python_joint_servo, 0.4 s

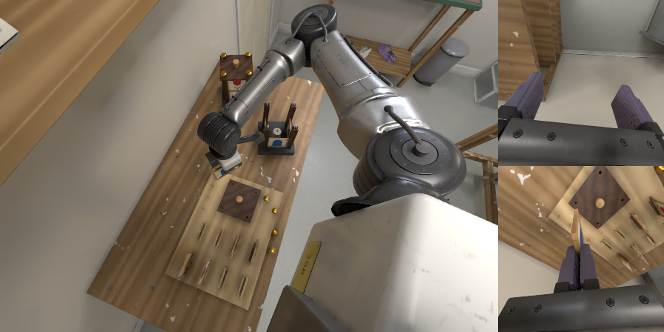R joints 75 57 -97 134 71 -82 19, 350 -221 306, 0 0 -100, -87 50 0, 4. L joints 77 101 -104 122 77 -66 23, 279 518 287, 0 0 -100, 0 100 0, 94. Torso joints 617. Base. Head -62 68. Camera 186 -50 861, 17 -33 -93, -89 -46 0
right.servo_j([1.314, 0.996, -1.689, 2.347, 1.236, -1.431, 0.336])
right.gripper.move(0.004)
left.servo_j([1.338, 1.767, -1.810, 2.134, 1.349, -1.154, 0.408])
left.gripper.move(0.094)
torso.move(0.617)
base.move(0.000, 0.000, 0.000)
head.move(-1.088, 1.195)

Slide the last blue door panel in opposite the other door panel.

right.servo_j([1.347, 1.281, -1.678, 2.293, 1.302, -1.375, 0.154])
right.gripper.move(0.000)
left.servo_j([1.338, 1.766, -1.810, 2.133, 1.348, -1.154, 0.410])
